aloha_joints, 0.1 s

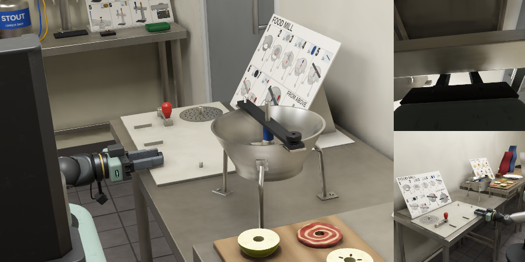R joints -40 109 -67 99 -14 29 -49, 500 -315 804, 1 -100 0, 100 1 0, 42. Torso joints 521. Base. Camera -955 -29 1434, 90 -24 -36, -29 -96 -7
[-0.702, 1.899, -1.162, 1.727, -0.236, 0.513, -0.855, 0.38, 0.521, 0.000, 0.000, 0.000]

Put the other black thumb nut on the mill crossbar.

[-0.680, 1.800, -1.140, 1.774, -0.249, 0.431, -0.903, 0.38, 0.521, 0.000, 0.000, 0.000]
